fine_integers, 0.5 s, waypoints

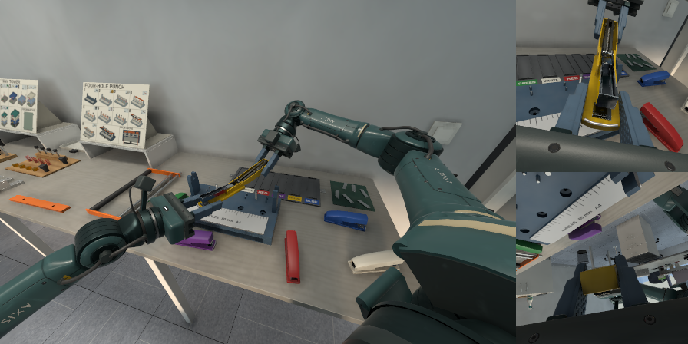R 485 -266 1059, -20 73 -66, -97 -26 0, 31. L 440 -100 1042, 25 -94 -21, -97 -26 0, 34. Base. Camera 107 -44 1341, 72 -41 -55, -49 -87 0
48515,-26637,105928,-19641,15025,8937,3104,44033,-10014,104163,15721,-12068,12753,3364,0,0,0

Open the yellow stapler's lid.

48685,-27255,106365,-19761,15120,8829,4034,43948,-10044,104338,15571,-11998,12846,1989,0,-100,0
